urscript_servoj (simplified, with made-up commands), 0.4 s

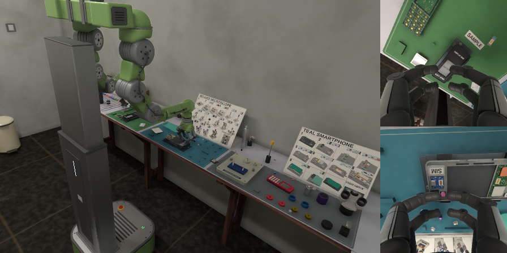R joints -1 -14 40 61 150 98 61, 475 -187 31, 10 0 -100, -1 100 0, 11, tips 18 -13 130, 18 13 131, -18 14 131, -18 -14 131. L joints 28 -6 44 59 140 119 -122, 452 399 100, 0 0 -100, 60 -80 0, 19, tips 19 17 131, 18 -17 131, -18 -17 131, -18 17 131. Torso joints 847. Base. Camera -566 -1034 807, 70 56 -45, 65 -76 7
right: servoj([-0.0258, -0.2388, 0.6906, 1.0689, 2.6180, 1.7095, 1.0669])
right: rq_move(233)
right: set_thumb([0.018, -0.013, 0.130])
right: set_index([0.018, 0.013, 0.131])
right: set_middle([-0.018, 0.014, 0.131])
right: set_ring([-0.018, -0.014, 0.131])
left: servoj([0.4953, -0.1019, 0.7604, 1.0254, 2.4360, 2.0758, -2.1206])
left: rq_move(217)
left: set_thumb([0.019, 0.017, 0.131])
left: set_index([0.018, -0.017, 0.131])
left: set_middle([-0.018, -0.017, 0.131])
left: set_ring([-0.018, 0.017, 0.131])
set_torso([0.847])
set_base([0.000, 0.000, 0.0000])

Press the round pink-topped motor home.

right: servoj([-0.0250, -0.2433, 0.6989, 1.0693, 2.6166, 1.7126, 1.0641])
right: rq_move(229)
right: set_thumb([0.018, -0.015, 0.131])
right: set_index([0.018, 0.014, 0.131])
left: rq_move(218)
left: set_middle([-0.018, -0.016, 0.130])
left: set_ring([-0.018, 0.016, 0.131])
set_base([0.000, 0.000, -0.0002])
